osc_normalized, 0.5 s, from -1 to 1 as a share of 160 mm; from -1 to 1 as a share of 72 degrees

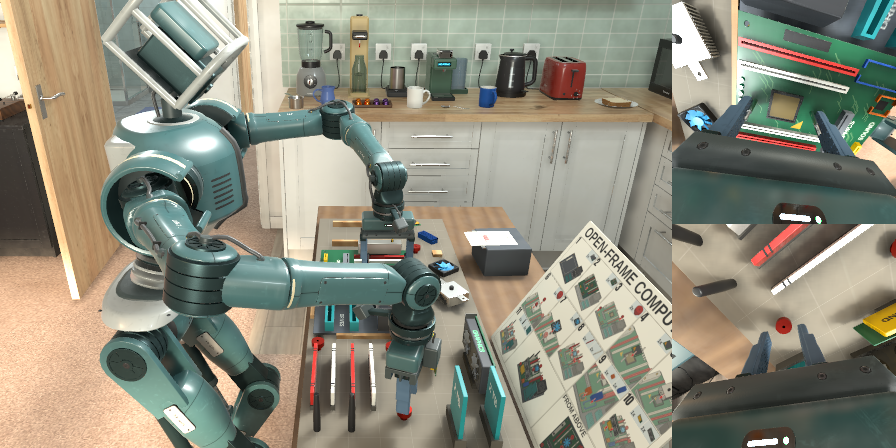R 476 -399 63, 0 0 -100, 34 94 1, 38. L 469 7 78, 1 0 -100, -100 0 -1, 87. Base. Camera 376 -1080 683, -2 91 -42, 100 2 0

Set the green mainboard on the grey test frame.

[0.000, 0.000, 0.000, 0.000, 0.000, 0.000, 0.31, 0.011, 0.007, -0.044, 0.007, 0.001, 0.007, -0.40, 0.000, 0.000, 0.000]
